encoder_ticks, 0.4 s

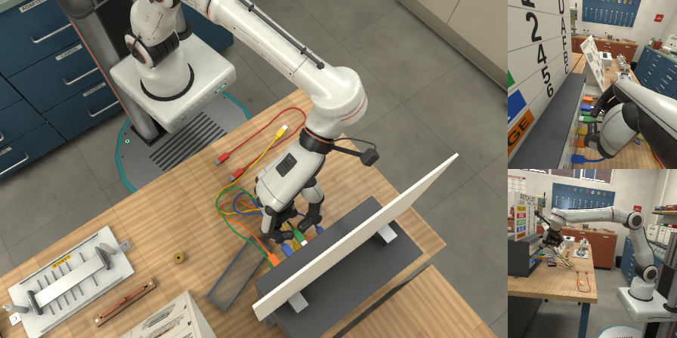R joints -3 23 77 -76 93 106, 725 -147 142, 43 -20 -88, -36 -93 4, 1, tips 23 51 154, 26 82 157, 9 64 89, -15 62 80, -32 59 72. Torso joints 372. Base. Camera 839 -335 955, -31 26 -91, 71 70 -4
2008,2310,2929,1181,3108,3251,1,23,51,154,26,82,157,9,64,89,-15,62,80,-32,59,72,372,0,0,2048

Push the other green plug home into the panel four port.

2008,2329,2902,1175,3126,3244,0,26,69,145,29,63,146,9,64,89,-15,62,79,-31,59,72,372,0,0,2048
